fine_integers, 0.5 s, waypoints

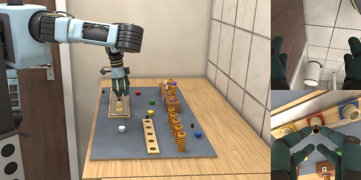R 395 -254 983, 9 -15 -98, 90 43 1, 14, tips 19 -15 131, 19 15 131, -19 9 129, -19 -10 129. L 73 338 585, -11 29 -95, -68 -72 -14, 112, tips 19 66 131, 19 -66 131, -19 -66 131, -19 66 131. Base. Camera -516 -1171 1463, 69 64 -34, 68 -74 0
39457,-25386,98342,15984,25190,-1227,1352,1857,-1465,13076,1857,1507,13096,-1857,888,12908,-1857,-1007,12914,7272,33752,58521,-26973,10374,3127,11170,1858,6610,13104,1857,-6610,13103,-1857,-6609,13103,-1857,6612,13102,0,0,0

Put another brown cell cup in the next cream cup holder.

38932,-28897,101088,18160,23459,-1811,3091,1857,-2405,13075,1857,2307,13096,-1857,2313,13043,-1857,-2312,13046,7260,33707,58558,-27032,10287,3051,11170,1859,6611,13104,1857,-6610,13103,-1857,-6609,13103,-1857,6614,13101,-2,1,-1
